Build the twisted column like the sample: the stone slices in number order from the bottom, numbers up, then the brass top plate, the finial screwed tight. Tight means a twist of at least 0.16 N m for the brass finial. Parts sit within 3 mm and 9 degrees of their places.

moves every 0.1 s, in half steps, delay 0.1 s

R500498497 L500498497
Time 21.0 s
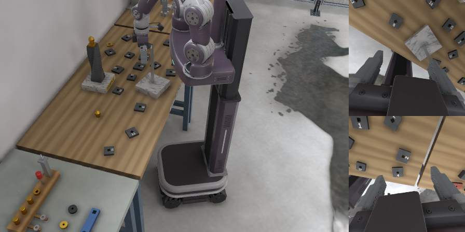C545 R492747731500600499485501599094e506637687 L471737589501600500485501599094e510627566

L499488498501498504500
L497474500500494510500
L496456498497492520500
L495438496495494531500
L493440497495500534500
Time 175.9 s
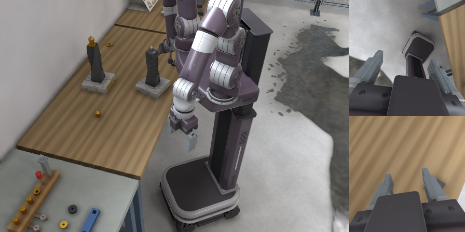C545 R496787672485574565598500522061e498677642 L516729452500600500438500579094e544624494

R543522488500560500500
R543524488499556498500
R543530494499548498500
R542534500500540500500
R534530503500528500500
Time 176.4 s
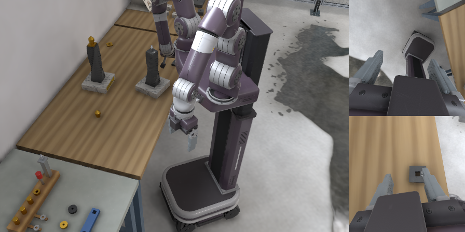C545 R508795670519574564596500472061e489684641 L516729452500600500438500579094e544624494

R524522502499516498500
R513512501499508498500
hold
hold
hold
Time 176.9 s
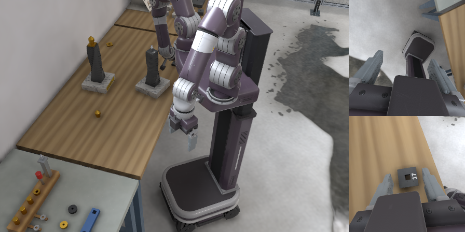C545 R512799670526574561592499461061e489687643 L516729452500600500438500579094e544624494

R505518511
R508532519501502502500
R506524515
R502510506
hold
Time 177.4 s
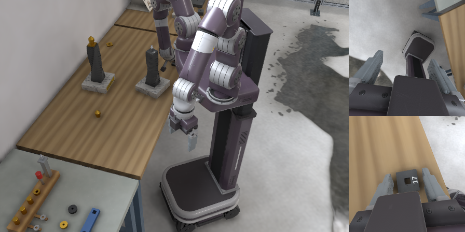C545 R513804673527574561592500460061e491693645 L516729452500600500438500579094e544624494

hold
R502498499500500500473
hold
hold
R500500500
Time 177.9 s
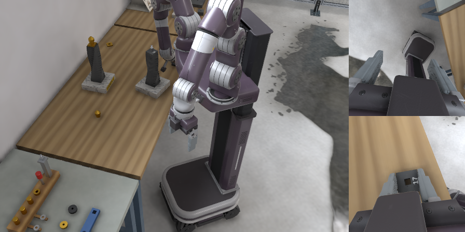C545 R513804673527574561592500460043e491693645 L516729452500600500438500579094e544624494

hold
hold
R500478500
R497452500500502500500
R489422491500508500500
R477398482500514500500
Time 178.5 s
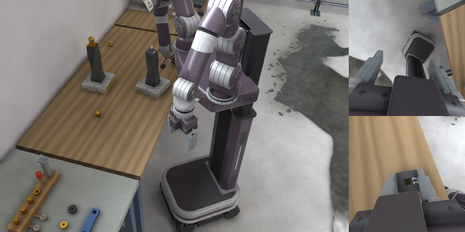C545 R512794672527575561591501458043e490682643 L516729452500600500438500579094e544624494

R468388476500518497500
R460386472500520497500
R459386468500520500500
R460390462499518498500
R462394454500514497500
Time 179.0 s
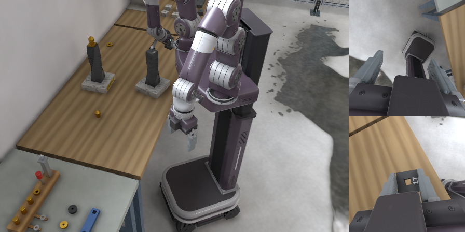C545 R501763664537575555583501444043e486651627 L516729452500600500438500579094e544624494

R462398444500510497500
R464404433
R467410423499500498500
R469416416499496498500
R468424412497496500500
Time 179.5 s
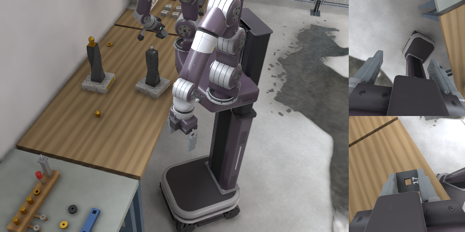C545 R490736644538574556582501443043e496630606 L516729452500600500438500579094e544624494

R468446407497496500500
R468468407498496497500
R470496421498496497500
R477520438
R486524456
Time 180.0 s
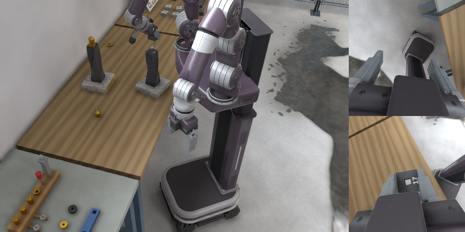C545 R482731620536574557584500446043e496628595 L516729452500600500438500579094e544624494

R492516471498500501500
R498508487
R500502497
hold
hold
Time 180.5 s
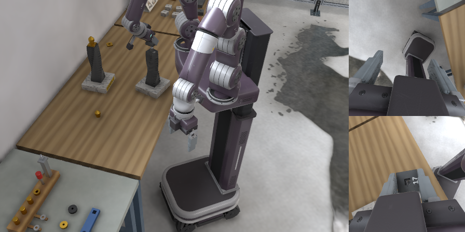C545 R481732618536574557584500446043e493630593 L516729452500600500438500579094e544624494

R501508502
R501516502
R500520500500498500500
R500520500
R501522502
